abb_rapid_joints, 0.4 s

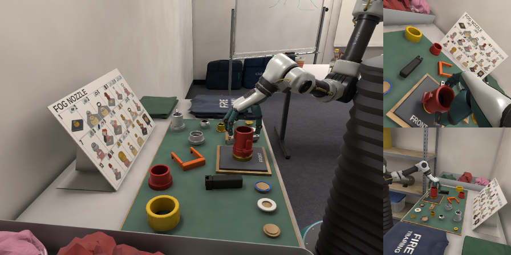R joints 13 3 98 -20 -82 36, 487 -308 126, -1 0 -100, 78 -63 -1, 72, tips 15 3 125, 23 90 126, 7 90 126, -10 40 62, -22 39 56. Torso joints 447. Base. Camera 1085 192 490, -55 -72 -42, -79 62 -2
MoveAbsJ [12.7,2.5,97.7,-19.9,-81.6,36.5], vmax, fine, tool0;
g_MoveTo 72.0;
Set_thumb [14.9,2.9,124.7];
Set_index [23.5,89.9,125.6];
Set_middle [6.9,89.9,125.5];
Set_ring [-10.0,39.8,61.9];
Set_little [-21.7,39.4,56.3];
Set_torso [446.9];
Set_base [0.0,0.0,0.0];

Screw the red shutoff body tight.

MoveAbsJ [9.9,19.9,103.3,25.9,-76.1,-6.9], vmax, fine, tool0;
g_MoveTo 71.3;
Set_thumb [14.8,2.9,124.7];
Set_index [24.1,90.4,125.5];
Set_middle [6.9,90.5,125.6];
Set_ring [-9.9,39.8,64.7];
Set_little [-20.7,39.3,59.5];
Set_base [0.3,-0.1,0.0];
